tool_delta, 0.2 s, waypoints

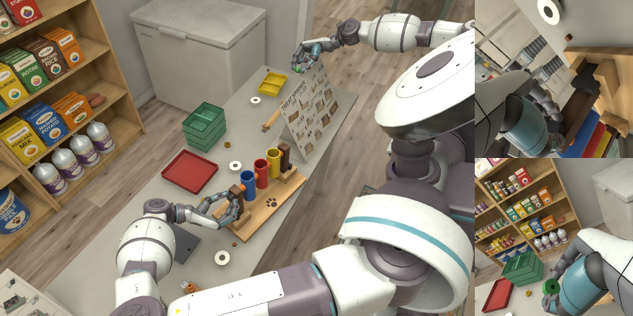R 220 796 1184, -56 54 -63, -69 11 71, 15, tips 22 32 153, 23 78 154, 9 56 79. L -82 924 600, 69 0 72, -63 -49 60, 18, tips 22 -36 153, 34 -74 154, 8 -75 154. Base. Camera 1907, -4 76 65, 100 6 0

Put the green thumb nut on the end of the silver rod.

R516455527507514516486t501514497i502488497m500500500 L500500499500500499485t502480494i498509497m500511495 B500500500
